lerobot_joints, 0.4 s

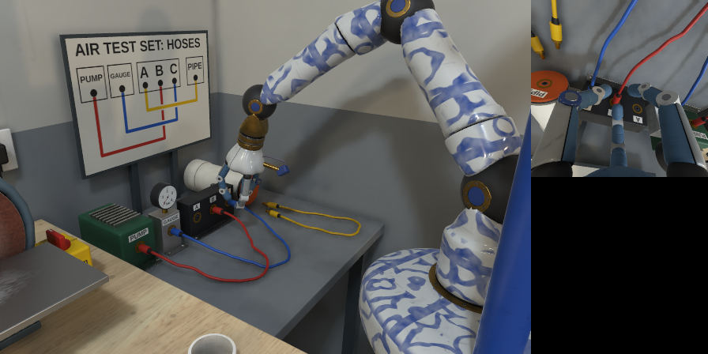R joints 6 38 36 99 -35 37 -57, 571 191 92, 24 11 -96, -24 97 5, 29, tips 0 -22 147, 19 11 147, -22 8 147. Torso joints 522. Base. Camera -265 607 506, 80 -48 -36, -51 -86 1
{"j1.pos": 6.4, "j2.pos": 38.2, "j3.pos": 36.1, "j4.pos": 99.0, "j5.pos": -35.1, "j6.pos": 37.5, "j7.pos": -56.8, "grip.pos": 20, "thumb_x.pos": 0.0, "thumb_y.pos": -21.7, "thumb_z.pos": 146.7, "index_x.pos": 19.5, "index_y.pos": 11.2, "index_z.pos": 146.5, "middle_x.pos": -21.7, "middle_y.pos": 8.5, "middle_z.pos": 146.8, "t1.pos": 521.7, "forward.pos": 0.0, "left.pos": 0.0, "turn_left.pos": 0.0}

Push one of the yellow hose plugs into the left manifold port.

{"j1.pos": 18.3, "j2.pos": 32.7, "j3.pos": 36.7, "j4.pos": 106.9, "j5.pos": -36.7, "j6.pos": 30.2, "j7.pos": -65.4, "grip.pos": 20, "thumb_x.pos": 0.0, "thumb_y.pos": -21.7, "thumb_z.pos": 146.7, "index_x.pos": 19.3, "index_y.pos": 11.0, "index_z.pos": 146.5, "middle_x.pos": -18.7, "middle_y.pos": 10.5, "middle_z.pos": 146.8, "t1.pos": 521.6, "forward.pos": 0.0, "left.pos": 0.0, "turn_left.pos": 0.0}
